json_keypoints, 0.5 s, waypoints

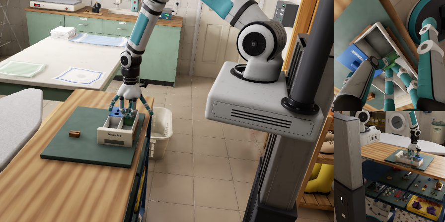R 540 -158 962, -1 1 -100, -23 97 1, 6, tips 0 -10 147, 96 -31 143, 7 9 147, -7 9 147, -90 -29 144. Camera 79 922 1582, 23 -86 -45, -95 -30 9
{"arm": {"points": [541.2, -159.2, 1082.0, 543.2, -170.6, 961.8, 537.2, -145.2, 962.1], "thumb": [0.0, -10.4, 146.6], "index": [96.2, -31.2, 142.6], "middle": [6.6, 9.1, 147.0], "ring": [-6.8, 9.4, 146.5], "little": [-90.2, -29.2, 144.5]}}

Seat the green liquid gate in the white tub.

{"arm": {"points": [541.5, -159.1, 1080.6, 543.9, -172.8, 960.4, 536.8, -142.7, 960.8], "thumb": [0.0, -13.6, 146.9], "index": [94.9, -30.9, 143.3], "middle": [8.7, 12.0, 147.3], "ring": [-8.8, 12.1, 146.9], "little": [-92.1, -29.7, 143.5]}}
